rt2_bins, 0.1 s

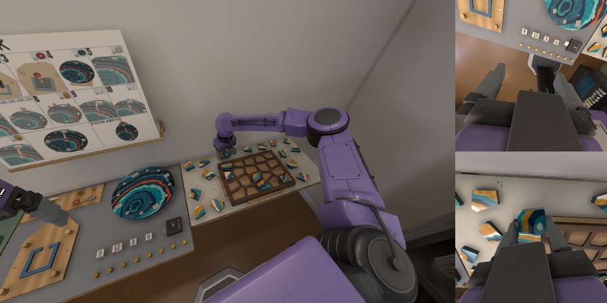R 593 -240 66, 10 0 -99, 13 -99 1, 53. L 373 276 312, 0 0 -100, 0 -100 0, 94. Base. Camera 123 -34 630, 62 -30 -72, -43 -90 0

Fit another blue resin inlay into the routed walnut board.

0 114 123 128 128 128 166 136 128 128 128 128 128 128 0 128 128 128
